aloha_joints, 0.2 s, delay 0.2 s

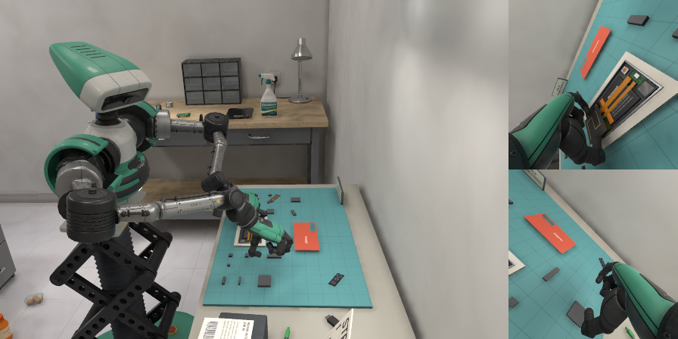R joints 109 65 -114 109 65 -48 45, 542 -242 83, 0 0 -100, 98 18 0, 33, tips 15 14 109, 15 80 110, 6 44 74, -10 40 66, -22 39 59. L joints 88 21 -103 108 41 -100 83, 458 51 22, -1 42 -91, -100 -3 0, 28, tips 16 -18 107, 16 -77 108, 6 -45 63, -11 -43 56, -22 -42 51. Torso joints 260. Base. Camera 583 -1165 752, -8 91 -40, 100 6 -4
[1.545, 0.362, -1.802, 1.876, 0.712, -1.745, 1.449, 0.30, 0.016, -0.018, 0.107, 0.016, -0.077, 0.108, 0.006, -0.045, 0.063, -0.011, -0.043, 0.056, -0.022, -0.042, 0.051, 1.908, 1.130, -1.986, 1.910, 1.139, -0.835, 0.794, 0.34, 0.015, 0.014, 0.109, 0.015, 0.080, 0.110, 0.006, 0.044, 0.074, -0.010, 0.040, 0.066, -0.022, 0.039, 0.059, 0.260, 0.000, 0.000, 0.000]

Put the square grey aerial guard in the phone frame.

[1.541, 0.382, -1.815, 1.887, 0.703, -1.707, 1.472, 0.11, 0.016, -0.025, 0.105, 0.017, -0.068, 0.105, 0.007, -0.045, 0.063, -0.011, -0.043, 0.055, -0.022, -0.042, 0.051, 1.906, 1.129, -1.986, 1.908, 1.138, -0.833, 0.794, 0.35, 0.015, 0.013, 0.110, 0.015, 0.080, 0.110, 0.006, 0.044, 0.074, -0.010, 0.040, 0.066, -0.022, 0.039, 0.059, 0.260, 0.000, 0.000, 0.000]
